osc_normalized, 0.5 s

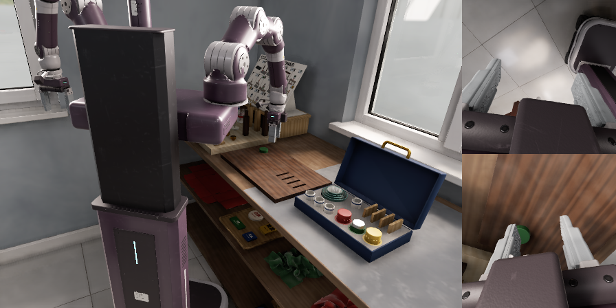R 491 -308 123, -1 0 -100, -98 22 1, 54. L 204 517 258, 0 0 -100, 0 -100 0, 94. Base. Camera -825 -400 645, 89 19 -42, 22 -97 3

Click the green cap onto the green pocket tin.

[0.348, 0.274, -0.249, -0.007, 0.001, -0.002, -0.14, 0.001, 0.002, -0.001, 0.000, 0.000, 0.000, -1.00, 0.000, 0.000, 0.000]
